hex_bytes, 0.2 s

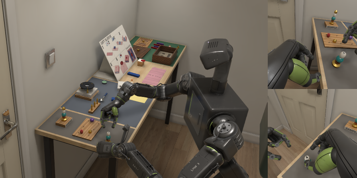R -49 997 1369, 6 77 -63, -100 2 -7, 18, tips 15 24 124, 15 70 126, 6 44 71, -10 41 63, -22 40 55. L -48 1045 1254, 5 70 71, 99 3 -10, 23, tips 15 -20 124, 15 -73 125, 6 -43 74, -10 -40 66, -21 -39 59. Base. Camera 1094, 4 49 87, 100 -8 0

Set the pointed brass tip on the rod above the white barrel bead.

80980A7DE800800800D0A8008008008008008008077FE8108017FA8138007FE80F800800800800800800C2C800800800800800800800800800800800800800800800800800800
